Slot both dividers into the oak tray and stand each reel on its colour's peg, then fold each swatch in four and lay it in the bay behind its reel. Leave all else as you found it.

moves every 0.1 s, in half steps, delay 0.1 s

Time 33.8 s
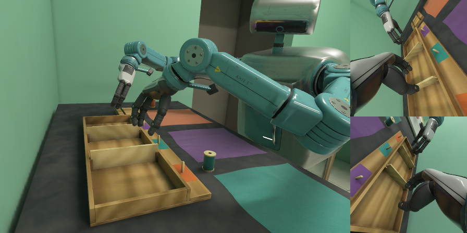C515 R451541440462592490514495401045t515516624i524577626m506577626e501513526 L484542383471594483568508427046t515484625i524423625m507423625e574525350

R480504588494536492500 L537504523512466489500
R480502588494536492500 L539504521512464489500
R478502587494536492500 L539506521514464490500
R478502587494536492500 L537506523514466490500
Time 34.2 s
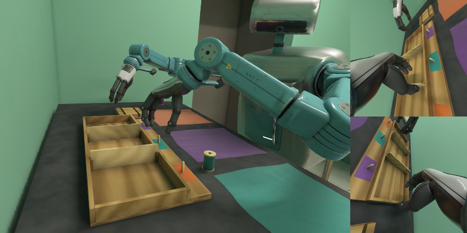C515 R446542459466594496486491401046t515516624i524577626m506577626e504514542 L493543388483598486585508448046t515484625i524423625m507423625e578527348

R477502589494538492500 L537504523512466489500
R477502589494538492500 L539504521513466487500
R480502588494536492500e524492548 L539504521512466489500
R480502588496536492500e525490544 L536504520511466491500
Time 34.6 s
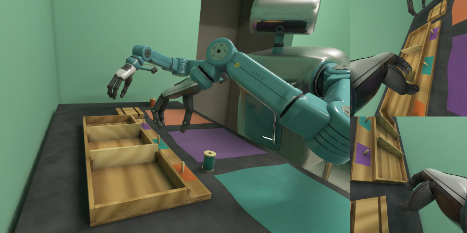C515 R441543479471596500459488410046t515516624i524577626m506577626e509514554 L502544393493600493596505472047t515484625i524422625m507423625e579528347

R478502587496536492500e527496540 L532504519511470491500
R477502589494536492500e524496535 L520502511506482494500
R477504589494536492500
R478502587494538492500
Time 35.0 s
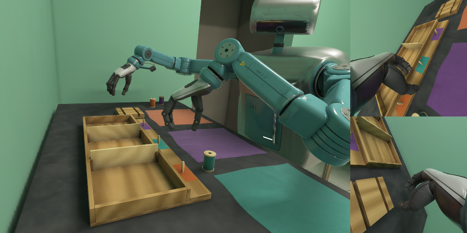C515 R437543498477597504435488425046t515516624i524577626m506577626e515513563 L508545396499600499600501492047t515484625i524422625m507423625e579529347

R478502587496538492500
R479502590496536492500
R479504590494536492500
R477504589494536494500
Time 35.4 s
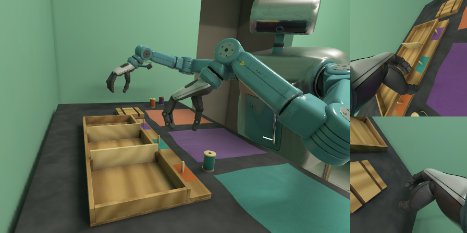C515 R433544517484599505417490446046t515516624i524577626m506577626e519512568 L508545396500600499600500492047t515484625i524422625m507423625e579529348

R477502589496538494500
R477502589496538492500
R478502587494536492500
R479502590494536492500e497492497
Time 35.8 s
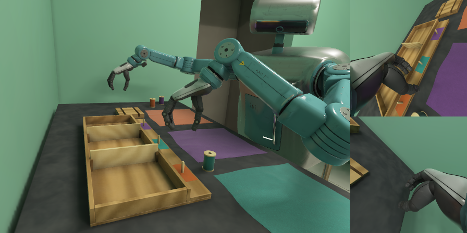C515 R428544537491600504404493471046t515516624i524577626m506577626e520512570 L508545396500600499600500492047t515484625i524422625m507423625e579529348

R479502590496536492500e494488494
R480502588496536492500
R479504582496534494500
R488502551499522497500
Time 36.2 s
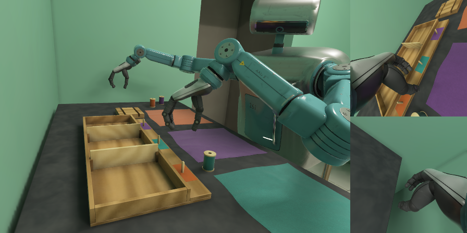C515 R424545556498600501400498498046t515516624i524577626m506577626e519510568 L508545396500600499600500492047t515484625i524422625m507423625e579529347

hold
hold
R500500500
R499500502500500500500
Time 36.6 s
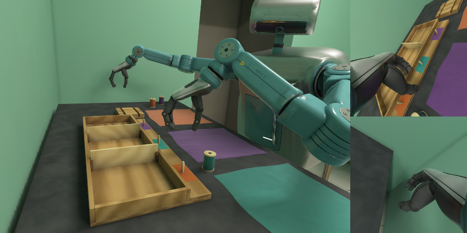C515 R422545562500600500400500508046t515516624i524577626m506577626e518510567 L508545396500600499600500492047t515484625i524422625m507423625e579529348

hold
hold
L499500502
hold
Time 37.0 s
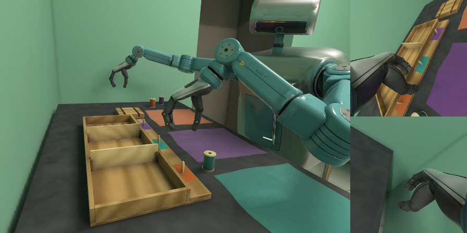C515 R422545563500600500400500508046t515516624i524577626m506577626e517510567 L508545396500600499600500492047t515484625i524422625m507423625e579529348

hold
hold
B499502498
B496511493
B492524485
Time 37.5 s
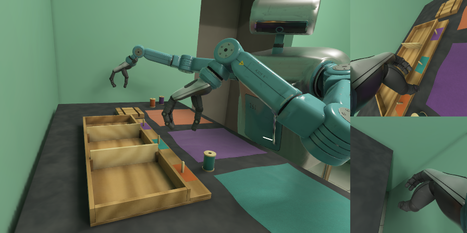C515 R423546563500600500400500508046t515516624i524577626m506577626e518510567 L508545397500600499600500492047t515484625i524422625m507423625e578529348

L503500497502500501500 B489536478
B486546472
B484553467
B483557465
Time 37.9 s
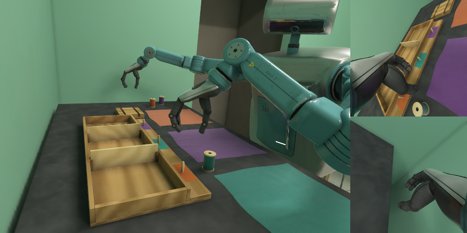C515 R442545564500600500401500516046t515516624i524577626m506577626e534510561 L514545392500600500599500484047t515484625i524422625m507423625e580529339

B483558464
B483556465
L500500500 B484552468
B486545472
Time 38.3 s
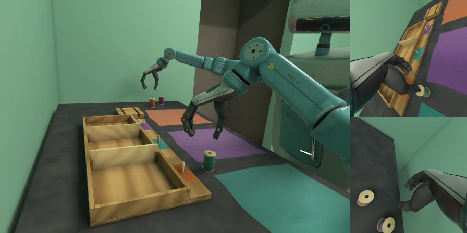C515 R469545562500600500404500527046t515516624i524577626m506577626e561510550 L522545383500600500596500474047t515484625i524422625m507423625e582529324

B489535477
B493524485
B497512493
hold
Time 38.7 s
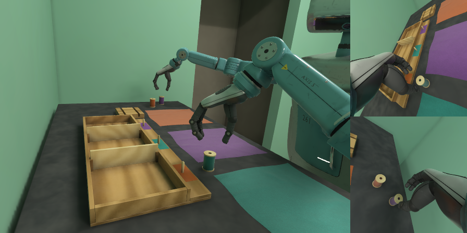C515 R484545560499600500405499532046t515516624i524577626m506577626e577510541 L527545378499600500595500468047t515484625i524422625m507423625e582529314

hold
hold
hold
hold
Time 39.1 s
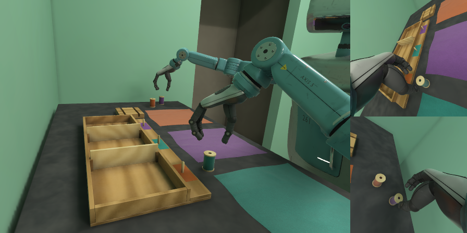C515 R484545561500600500405500532046t515516624i524577626m506577626e577510541 L526545378500600500595500468047t515484625i524422625m507423625e582529313

hold
R499520502
R498540506
R498550506
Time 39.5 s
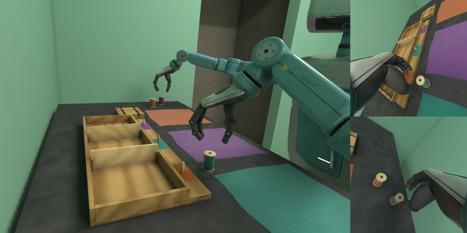C515 R484548561500600500405500532046t515516624i524577626m506577626e577510541 L526545378500600500595500468047t515484625i524422625m507423625e582529313

R497548503
R499542502
R500534500
R500520500
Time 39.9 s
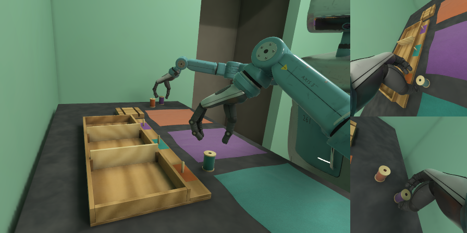C515 R484558561500600500405500532046t515516624i524577626m506577626e578514541 L526545378500600500595500468047t515484625i524422625m507423625e582529313

R500508500
R500502500
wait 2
Rt500505500i500497500m500497500
Rt500507500i500495500m500495500
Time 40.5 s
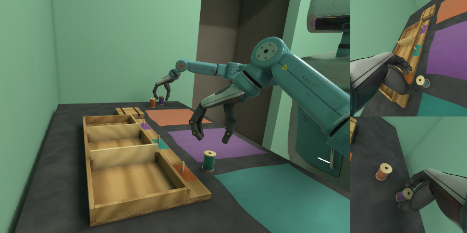C515 R484560561500600500405500532045t515516624i524577626m506577626e578515541 L526545378500600500595500468047t515484625i524422625m507423625e582529313

Ri500494500m500495500
Rt500505500i500494500m500495500
Rt500504500i500494500m500495500
Rt500504500i500494500m500495500
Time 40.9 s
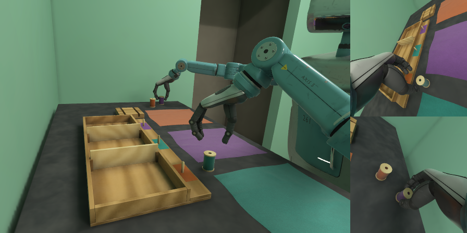C515 R484560561500600500405500532031t515524625i524570626m506571626e578515541 L526545378500600500595500468047t515484625i524422625m507423625e582529313

Rt500505500i500494500m500495500
Rt500500499i500499500m500495500
Rt500501500i500498500m500499500
Rt501507499i499496499m500498499
Rt501512497i499494498m500497498
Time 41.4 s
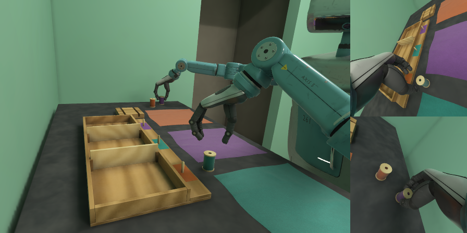C515 R484560561500600500405500532026t515524625i524566626m506566626e578515541 L526545378500600500595500468047t515484625i524422625m507423625e582529313

Rm500496498
R500496500t501511497i499494498m500495498
R500470500i499493499 L501500504
R501442498 L500500506
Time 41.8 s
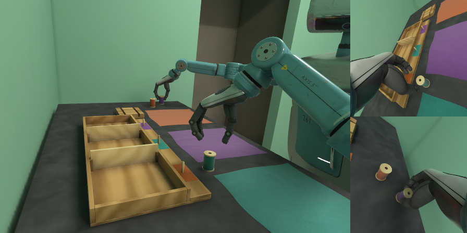C515 R484559561500600500405500532024t515527624i524565625m506566625e578515541 L526545378500600500595500468047t515484625i524422625m507423625e582529313

R500420487 L500500506
R497414472500496500500
R494436441500488500500 L500500500
R493466413500482500500
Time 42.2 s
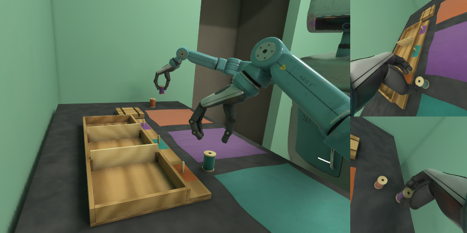C515 R483542557499600500405499530023t515527624i524565626m506566625e577510540 L526545379500600500595500468047t515484625i524422625m507423625e581529314

R491486400500480500500e494494498
R489496398501478498500t501512497m500494498e490494492
R490500396500478500500t501513497i499492497
R493502394498480499500t501514497
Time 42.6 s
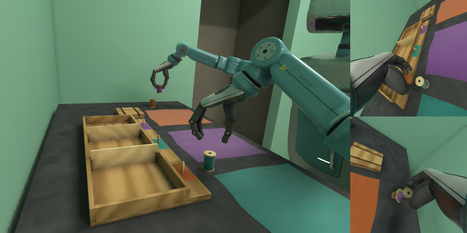C515 R481539536500600501401500515023t515527624i524565626m506566625e576509539 L526545379500600500595500468047t515484625i524422625m507423625e581529314

R492502396498480499500m500494498
R490500396498480499500 L500500500
R492500396500480500500
R491500398500480500500
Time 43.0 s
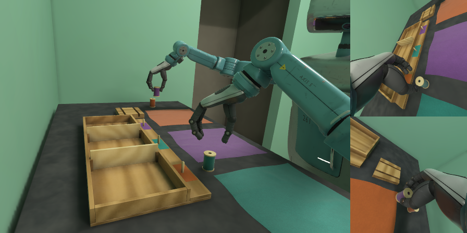C515 R480539513500600500400500501023t515527624i525564625m506566625e571510536 L526545379500600500595500468047t515484625i524422625m507423625e581529314

R489500398498480499500e470494469
R490500396498478499500
R492498396500478500500
R492500396500480500500
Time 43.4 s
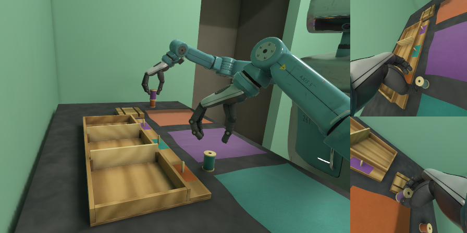C515 R477539491500600500401500485023t515527624i525564625m506566625e564510529 L526545379500600500595500468047t515484625i524422625m507423625e581529314

R492500396500480500500
R490500396500480500500
R489498398499480502500
R491498398499480502500
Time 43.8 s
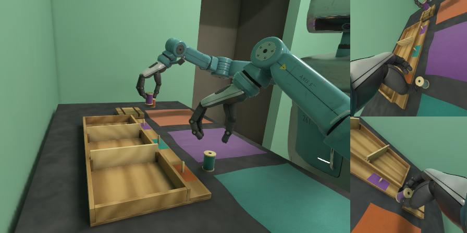C515 R475539468500600500405500470023t515527624i525564625m506566625e556510518 L526545379500600500595500468047t515484625i524422625m507423625e581529314

R493500405500482500500e473492441
R494500416498484499500e478490444
R496500448498490499500
R498500480499496502500
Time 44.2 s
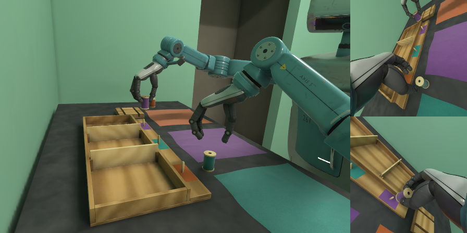C515 R474539449500600500409500458023t515527624i525564625m506566625e551509505 L526545379500600500595500468047t515484625i524422625m507423625e581529314

R499500497
R500500500500500500500
hold
hold
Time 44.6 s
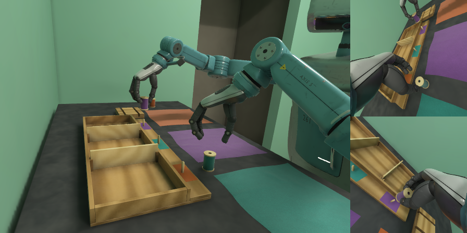C515 R474539448500600500410500457023t515527624i525564625m506566625e550509503 L526545379500600500595500468047t515484625i524422625m507423625e582529314

hold
Rt502515496i498492498
hold
R497500501
hold
R500498500
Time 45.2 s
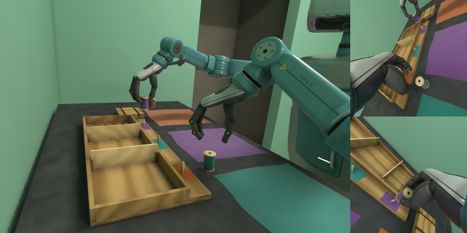C515 R474539448500600500410500457023t515527624i524565626m506566625e550509503 L526545379500600500595500468047t515484625i524422625m507423625e582529314

hold
hold
R500522500 L500520500
R502542501 L500540500
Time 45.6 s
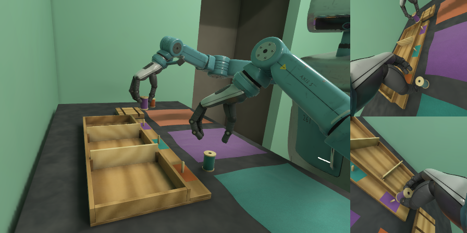C515 R474539448500600500410500457023t515527624i524565626m506566625e550509503 L526545379500600500595500468047t515484625i524422625m507423625e582529314

R502544501 L500550500
R501532498 L500546500
R501524498 L500542500
R501522498 L500536500
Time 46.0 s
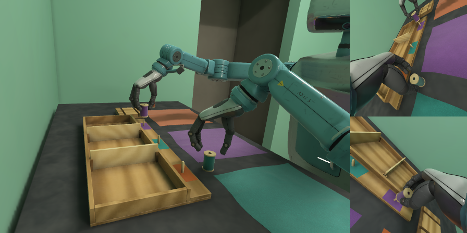C515 R474547448500600500410500457023t515527624i524565626m506566625e550513504 L526554379500600500595500468047t515484625i524422625m507423625e584534313

R500522500 L500522500
R500524500 L500508500
R500528500
R500526500
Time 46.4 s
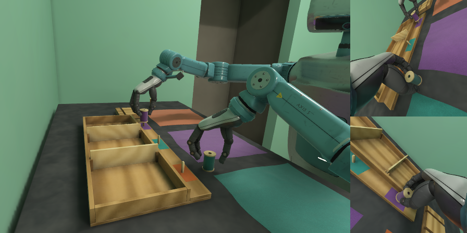C515 R474552448500600500410500457023t515527624i524565626m506566625e551515505 L526559379500600500595500468047t515484625i524422625m507423625e586536313

R500518500
hold
hold
hold
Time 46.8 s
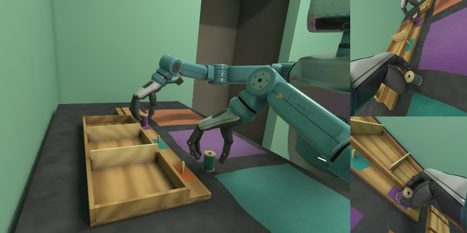C515 R474556448500600500410500457023t515527624i524565626m506566625e551517505 L526559379500600500595500468047t515484625i524422625m507423625e586536313

hold
Rt501507499i499496499m500497499 Lt500492500i500505500m500505500
Rt501500500i500499500m500499500
Rt500499500i500501500m500501500 Lt500493500i500505500m500505500
Rt500499500i500502500m500502500 Lt500494500i500505500m500505500
Rt500499500i500503500m500503500 Lt500494500i500505500m500505500
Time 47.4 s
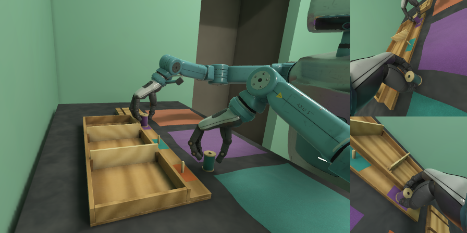C515 R474556448500600500410500457026t515525625i524566626m506567625e551517505 L526559379500600500595500468033t515476625i524428625m507428625e586536313

Rt500498500i500503500m500503500 Lt500495500i500505500m500505500
Rt500493500i500509500m500508500 Lt500499500i500506500m500505500
Rm500506500 Lt500497499i499502500m500501500
Rt500496500i499505500 Lt501491498i499503499m500502499
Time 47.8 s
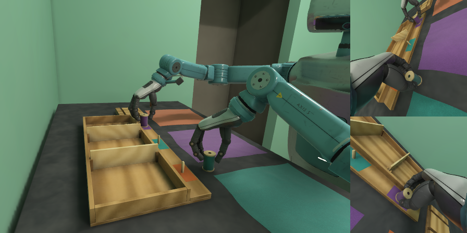C515 R474556448500600500410500457037t515521625i524573626m506573625e551517505 L526559379500600500595500468026t515474625i524433626m507433626e586536313

Lt501485496i499504498m499504498
Lt501484496i499506498m499506498
Li499508498
R500486500 L500484500
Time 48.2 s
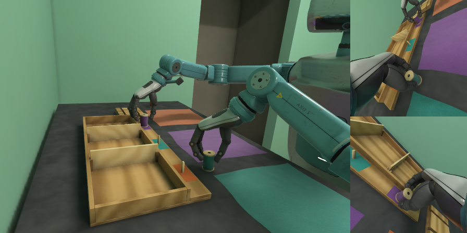C515 R474556448500600500410500457042t515518625i524575626m506575625e551517505 L526559379500600500595500468024t515471625i524432625m506433625e586536313

R500458500 L500456500
R500438513500502500500t500498500i500502500m500502500 L494428504
R501434536500506500500e505464518 L486412512
R500450565500512500500m500502500e512470535 L468424527500504500500
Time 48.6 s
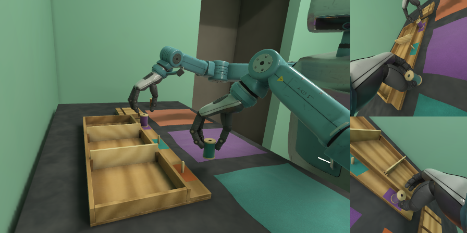C515 R474546449500600500409500458043t515518625i524576626m507576625e551514505 L525548380499600500595501468024t515471625i524432625m506433625e583532314

R498478588500518500500 L443454546498510499500
R497500600500520500500 L424478559498514499500
R497506604500520500500 L417492565500516500500
R497502604500520500500 L417498565501514503500
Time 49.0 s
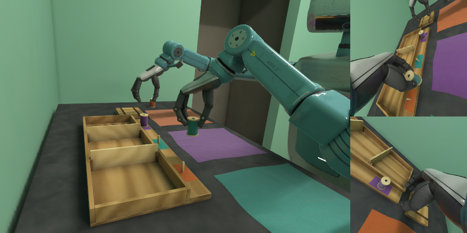C515 R474542469499600500404499470045t515517625i524577626m507577625e555511514 L513539390501600499592499460024t515471625i524432625m506433625e573524326

R498504602501520498500 L417502565501514503500
R498506602501520498500 L423502561499514502500
R497506604500520500500e527496538 L432500553499512502500
R500504603500520500500e525494533 L452500537501508503500
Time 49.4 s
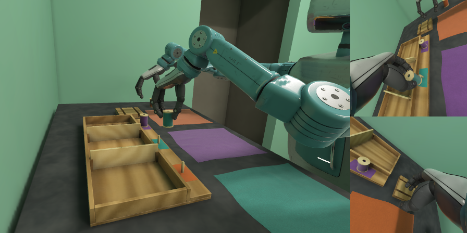C515 R473543491500600500401500485045t515517625i524577626m507577625e560512524 L496539404501600499587499451024t515471625i524432625m506433625e565519344

R500502603500520500500e524496529 L477502518
R498504602502518501500
R498504602502520501500
R498506602500520500500
